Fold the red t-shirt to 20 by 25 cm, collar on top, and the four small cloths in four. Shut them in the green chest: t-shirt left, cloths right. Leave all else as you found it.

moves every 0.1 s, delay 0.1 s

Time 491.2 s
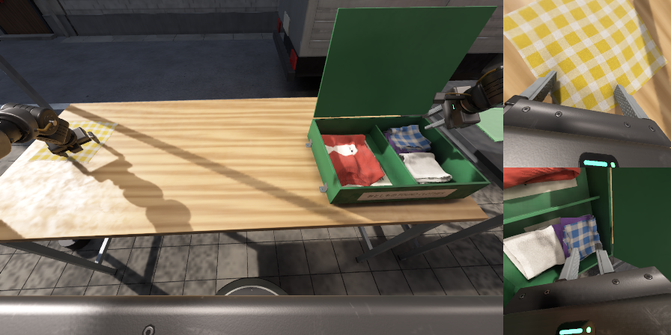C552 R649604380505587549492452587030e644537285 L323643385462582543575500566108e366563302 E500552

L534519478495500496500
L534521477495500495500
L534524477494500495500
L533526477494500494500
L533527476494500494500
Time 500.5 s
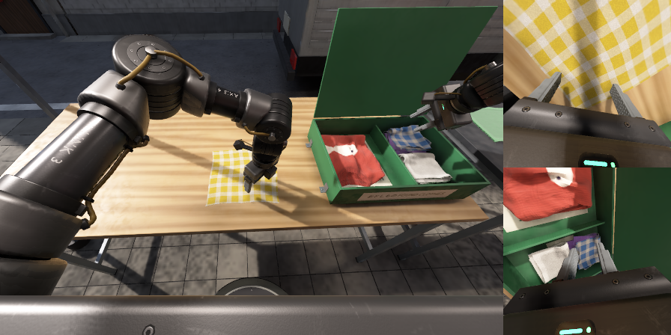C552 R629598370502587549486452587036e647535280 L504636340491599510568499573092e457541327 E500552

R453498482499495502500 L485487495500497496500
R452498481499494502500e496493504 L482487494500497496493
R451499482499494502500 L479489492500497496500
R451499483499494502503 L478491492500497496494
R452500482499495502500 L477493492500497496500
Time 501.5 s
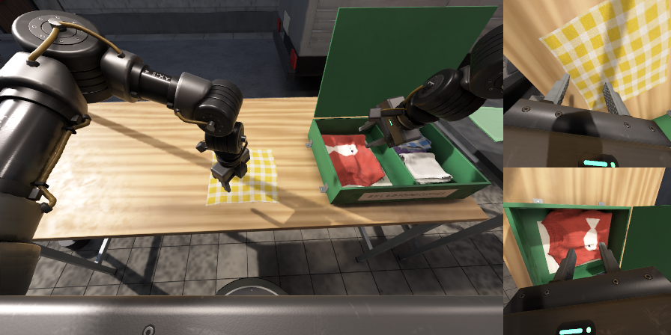C552 R581597351489589544472455585043e640529288 L485628333503599510559490580063e429534328 E500552

R452511480494494500500 L478502490498497498500
R453512481494494500500 L479501490498497498496
R454515481494494500500e467494530 L480501490498496498500e476500496
R455517481494494500500e465495529 L480501490498496498496e477499495
R457518481494494500500 L482502491499497498500
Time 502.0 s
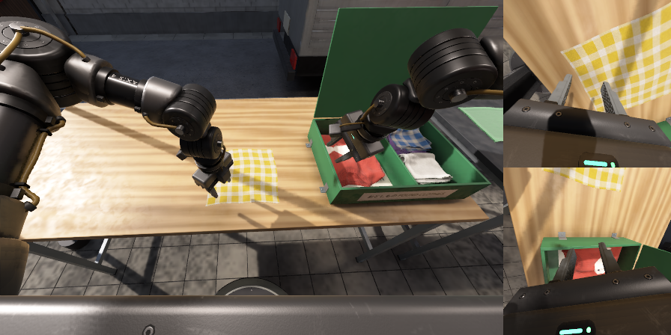C552 R557604341486593533463464586043e625524303 L474629328506600507554491584051e416535327 E500552

R459519481494494500500 L484502491498497498500
R460521482492494499500 L487503493497497498500
R461524482490494499500 L488504493496497498496
R462528483489494499500 L489505494496498498500
R463533483489495498500 L490506494496498498500
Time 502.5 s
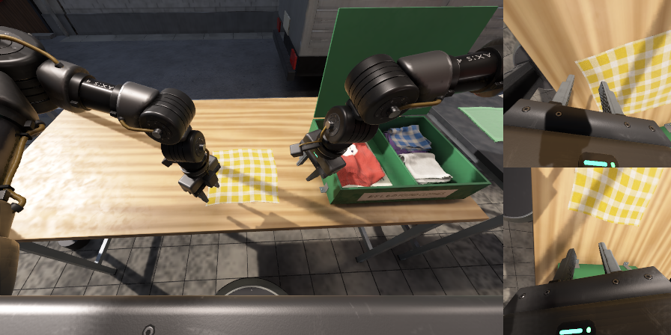C552 R536615332485597518453477585043e606527317 L467630324510599503549493587047e405536324 E500552

R467537484489495498500e461525521 L493509495495498497500
R471539486489495498500e465526517 L495511496495498497500
R479537491491496499500 L496513498497498499500
R487534494492498500500 L499515499498499500497
R493527496495499500500 L501515499
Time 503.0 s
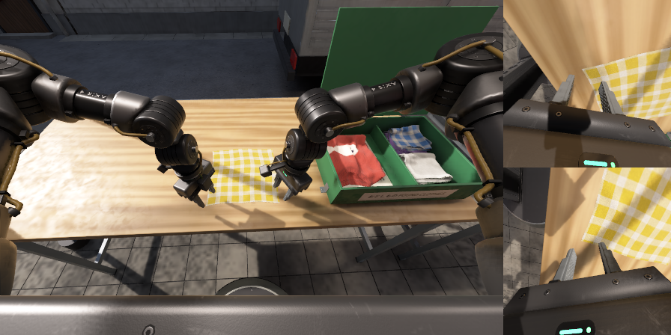C552 R522633325488599499446494584043e588539327 L464635322513599496546497589047e399541322 E500552

R497520498497500500500 L501513499
R498510499 L500507500
hold
R500500500 L500500500
hold
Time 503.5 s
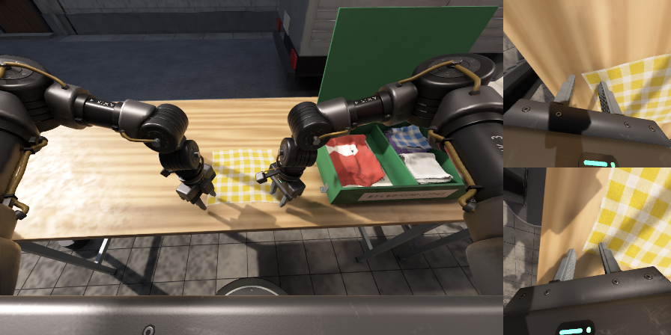C552 R520640324488599495446498584043e585547328 L464640322513599496546498589044e399546323 E500552

hold
hold
hold
R500501500 L500502499
R500504500 L500505500
R500507500 L500508500
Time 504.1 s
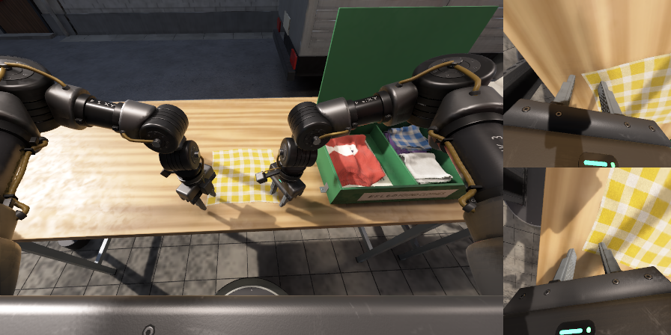C552 R521640325487599495446497584043e585547328 L464640322513599496546498589044e399546323 E500552

R500508500 L500508501
R499508500 L501508500
R499508500 L501508500
R500507500 L500508500
hold
